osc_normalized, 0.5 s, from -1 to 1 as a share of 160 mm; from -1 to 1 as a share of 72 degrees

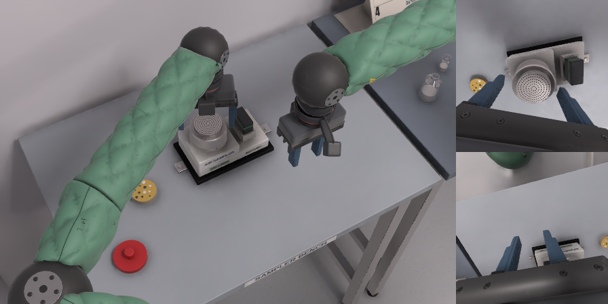R 602 80 192, 0 0 -100, 0 100 0, 40. L 803 182 123, 0 0 -100, -41 -91 0, 94. Camera 116 528 1135, 49 -28 -83, -49 -87 1

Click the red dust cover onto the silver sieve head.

[0.042, 0.286, -0.085, 0.000, 0.000, 0.000, 0.21, 0.186, 0.531, 0.374, 0.003, 0.002, 0.076, -0.99]
